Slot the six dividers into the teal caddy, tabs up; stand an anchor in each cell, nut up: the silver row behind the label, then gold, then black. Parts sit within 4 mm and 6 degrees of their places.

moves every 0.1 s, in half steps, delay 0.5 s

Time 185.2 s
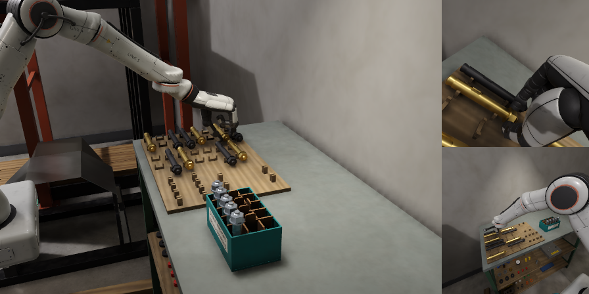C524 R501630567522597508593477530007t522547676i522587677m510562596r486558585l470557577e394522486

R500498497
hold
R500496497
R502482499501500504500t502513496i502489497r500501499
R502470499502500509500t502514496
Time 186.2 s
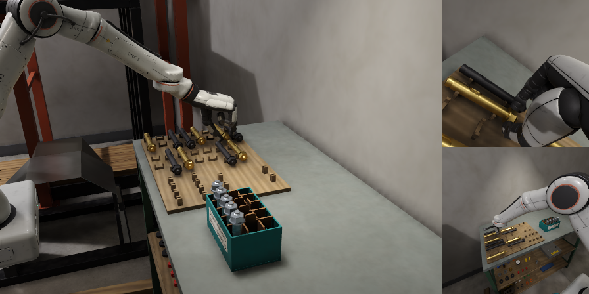C524 R502628567519598508593479530007t521547676i522588677m509564589r486561579l469560572e394522485

R488432543505498516500
R482440551505500509500
R478454559503500503500
R478464559
R482468551
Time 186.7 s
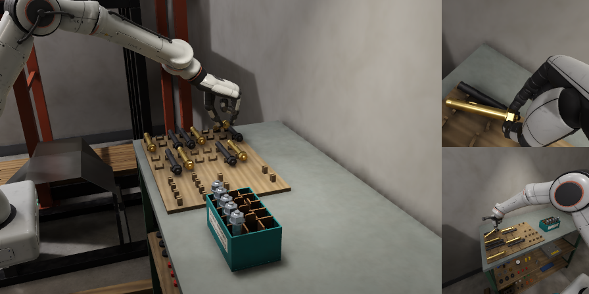C524 R501615570503599513595493530007t521548676i522588678m509564589r486561579l469560572e395521483

R486464534
R493452513
R498442494
R503438469
R504444448
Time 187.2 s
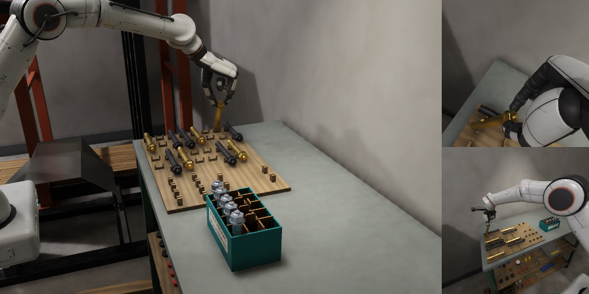C524 R496602585497599515595498531007t521548676i522588678m509564589r486561579l469560572e395525489

R505454427498504501500t503512497
R505468414496508501500
R504480404490512500500
R503486399490514500500
R505488395487514500500
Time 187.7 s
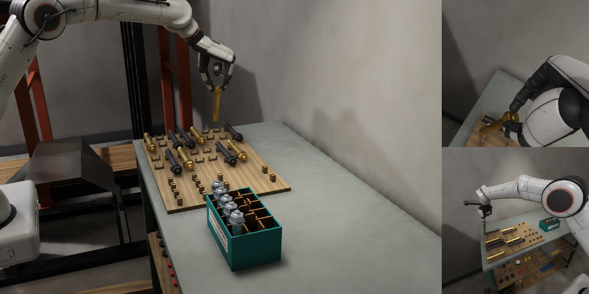C524 R495590585498599516595497531007t521548676i522588678m509564589r486561579l469560572e393521486

R505488393487514500500
R504488397487514500500
R505488395487514500500
R505488395488514502500
R505490395488514502500
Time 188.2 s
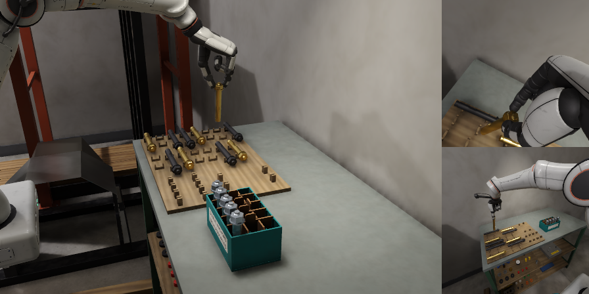C524 R496583560499599510598499521007t522548676i522588678m509564589r486561579l469560572e386513474

R505490395487514500500
R506488397487514500500
R507488394487516500500
R504490394487516500500
R504490397487514500500t500512497i502487496
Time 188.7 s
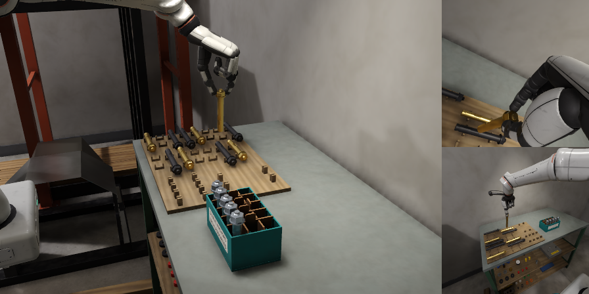C524 R498581531500600501600500508007t523548676i522588678m509564589r486561579l469560572e380508464

R505488395487514500500
R508488396487514500500
R506490397487514500500
R508490396489512499500
R511490396489510499500
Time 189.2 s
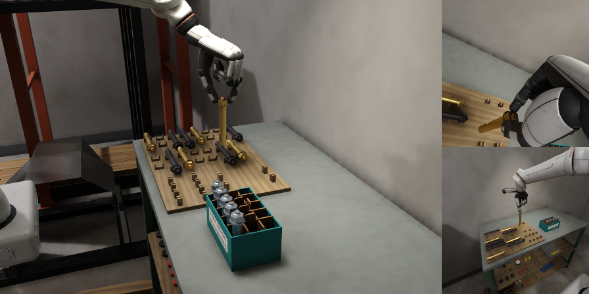C524 R499579502499600491600500494007t523548676i522588678m509564589r486561579l469560572e374505457

R514492393492508499500
R518496395494506499500
R521498398
R524498396
R524498396
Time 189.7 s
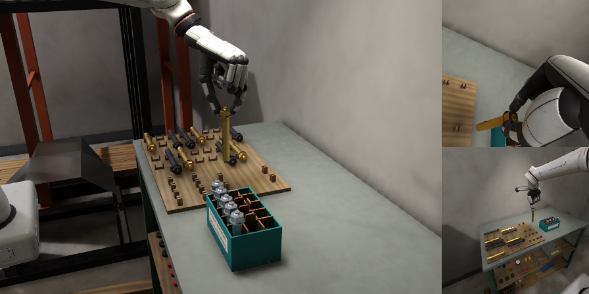C524 R502577473498598483598499482007t522548676i523588678m509564589r486561579l469560572e372504453

R524496396
R521496403
R521498411
R518498424
R514496437
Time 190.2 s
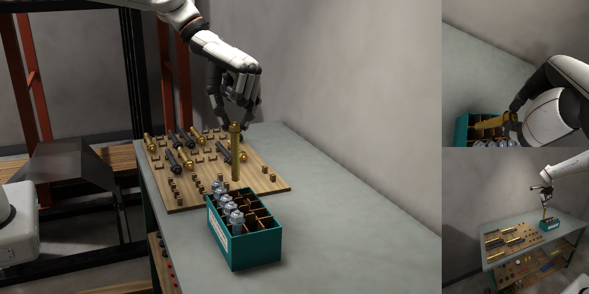C524 R507577445497598480598499479007t522548676i523588678m509564589r486561579l469560572e374504448

R509496457
R504496473
R500496487
hold
hold
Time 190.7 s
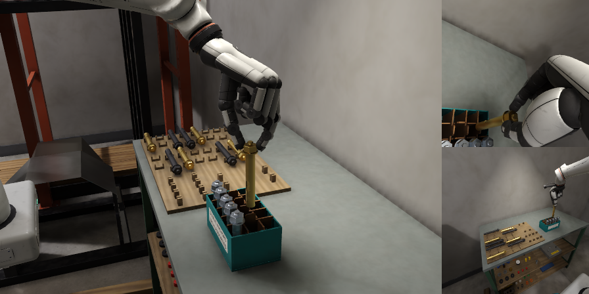C524 R513577420497598480598499479007t522548676i523588678m509564589r486561579l469560572e380506444

hold
hold
hold
R497498503
hold
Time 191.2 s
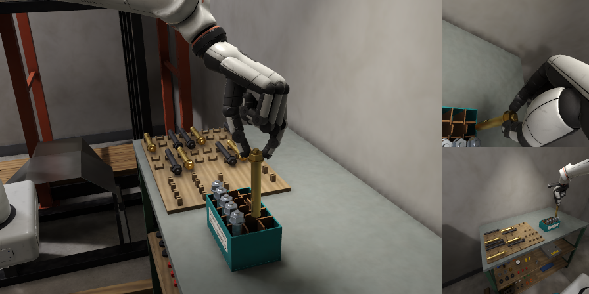C524 R515577415497598480598498479007t522548676i523588678m509564589r486561579l469560572e381506443

R497498503
hold
hold
hold
hold
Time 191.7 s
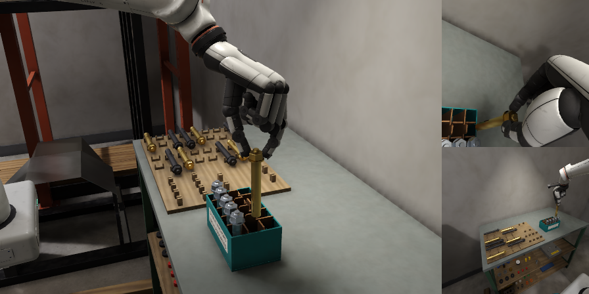C524 R515577415498598479598498479007t522548676i523588678m509564589r486561579l469560572e381506443

hold
hold
hold
hold
hold
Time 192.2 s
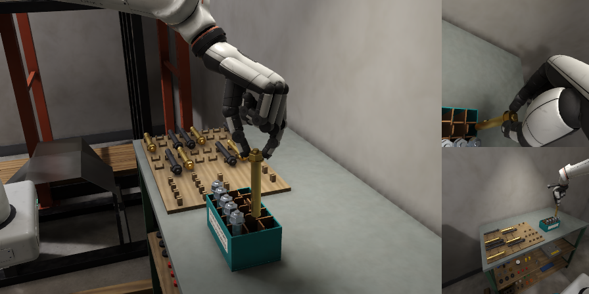C524 R515577415498598479598498479007t522548676i523588678m509564589r486561579l469560572e381506443

R496498501
R494500502503500500500
R491502502504500499500
R493506501504502499500
R496520501
R497536500
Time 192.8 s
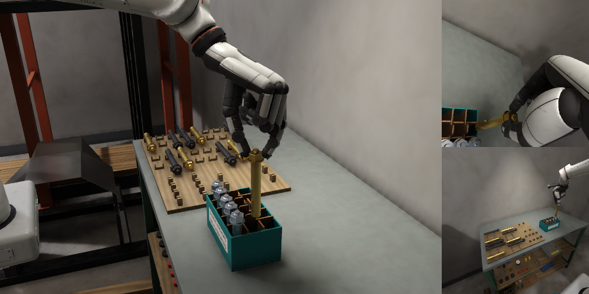C524 R514577415498598479598498479007t522548676i523588678m509564589r486561579l469560572e381506443

R497554500
R497566500
R496570501
R497566503
R498548501
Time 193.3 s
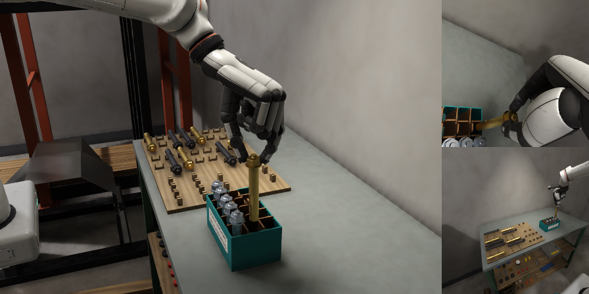C524 R514583416497598482598499478007t522548676i523588678m509564589r486561579l469560572e380506443

R497532500
R497518500
R497512500
hold
hold
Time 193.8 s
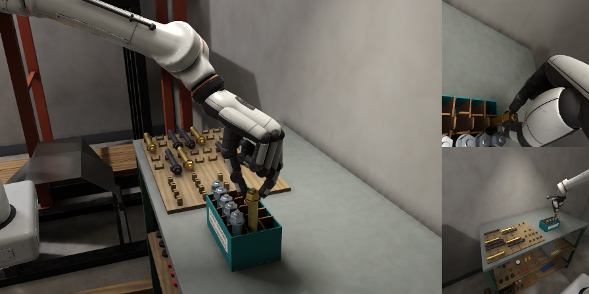C524 R514601416497598482598499478007t522548676i523588678m509564589r486561579l469560572e384507442

R496502501t501509497i501490497
Rt500503499i500497499
Rt500499500i500501500
Rt500499500i500501500
Rt500498500i500502500
Rt500498500i500502500
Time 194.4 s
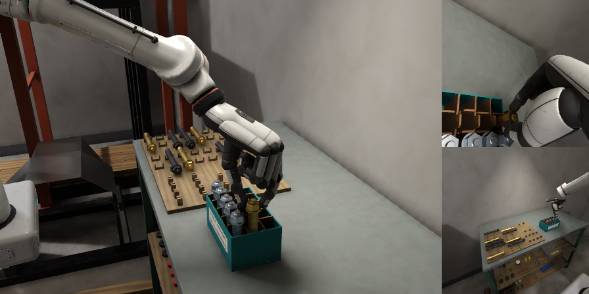C524 R514604416498598482598498478007t522548676i523588678m509564589r486561579l469560572e385508442

Rt500493500i500506500m500499502r500499502l500499502
Rt500491500i499507500m500500503l500500504
Rm500498509r500497508l500498505
Ri499501500m500500508r500498506l501497508
Rm500501507l501498505
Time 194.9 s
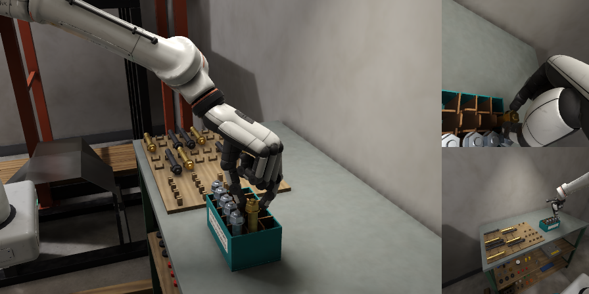C524 R513605416498598482598498478011t522545676i522590678m509564589r486561579l469560572e385508442

Rm500502505r500500503
Rm500500503r500500503l501500502
Rm500500503r500500503l501500502
Rm500500502r500500503l501500502
R498494501m500500503r500500503l500499502
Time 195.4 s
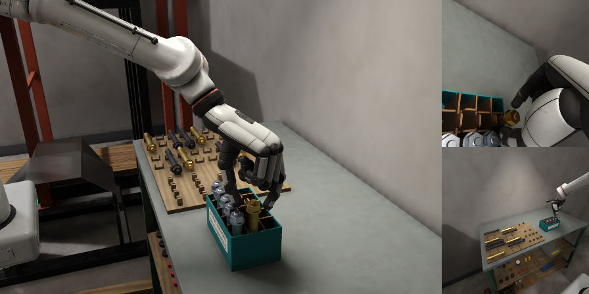C524 R513605416498598482598498478022t521537676i521598678m509563598r486558587l469557580e385508442

R498480501
R498464501m500499502r500499502
R498450510500498500500
R498448523l501500500
R497462547501496502500
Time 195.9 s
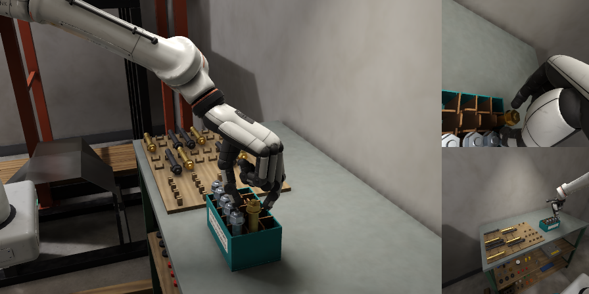C524 R513604416498598482598498478023t521536676i521597678m509563603r486558592l470556584e385508442

R495486571504492502500
R497494595506488501500
R495496612506486501500
R493498622506486501500
R495500620506486501500
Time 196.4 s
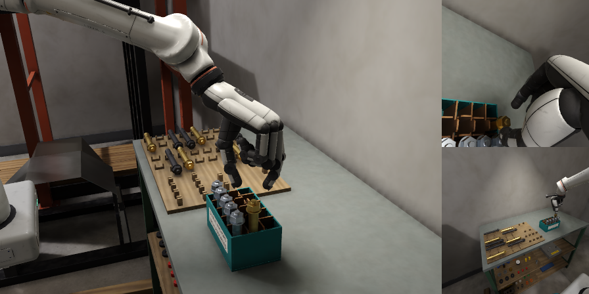C524 R513594422498598482598499480022t521536676i521597678m509562605r486557594l470556584e382506444

R495504620506484501500
R493512619508484501500
R495520620508484501500
R495528617507484499500
R495532617507484499500
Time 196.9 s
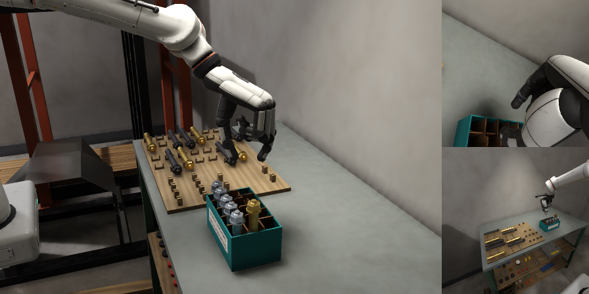C524 R513593452499599486600499492022t521536676i521597678m509562605r486557594l470556584e380506449

R494536616508486501500
R497536613508486501500
R495538615508484501500
R495536615507484499500
R495536615509484498500
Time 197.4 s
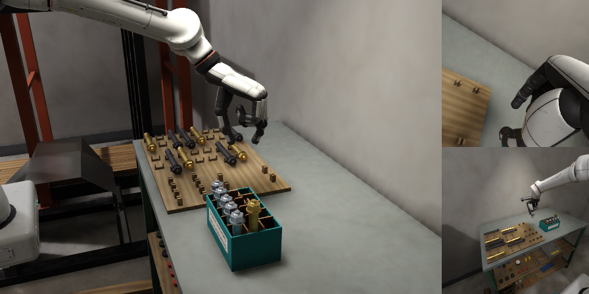C524 R512599485501600490600500508022t522536676i521597678m509562605r486557594l470556584e384508456

R495536615509486498500
R496536609507486499500
R496534591507488499500
R497536567507490499500
R498532535
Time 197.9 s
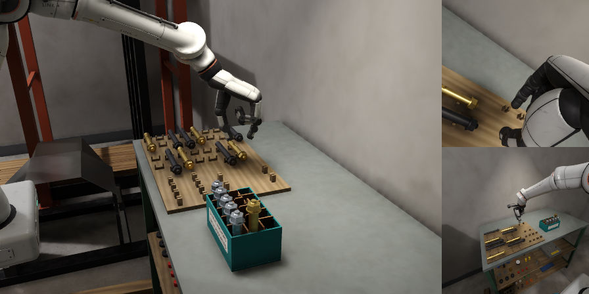C524 R511609518501600496598500522022t522536676i521597678m509562605r486557594l470556584e391513465

R499528511
R500516500
hold
hold
hold
